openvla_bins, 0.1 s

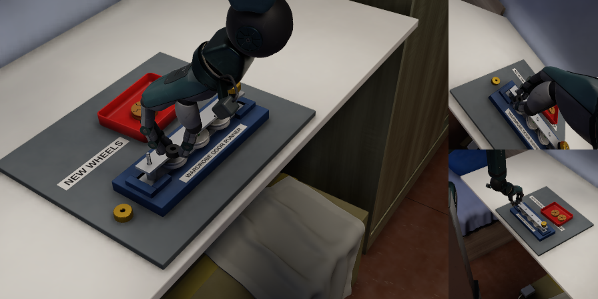R -71 -5 830, 0 75 66, -93 -24 28, 15, tips 16 32 125, 23 63 125, 7 60 125. Base. Camera 639, -3 -76 -65

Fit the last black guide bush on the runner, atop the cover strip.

121 128 131 128 128 128 1 128 128 128 128 128 128 128 128 128 128 128 128
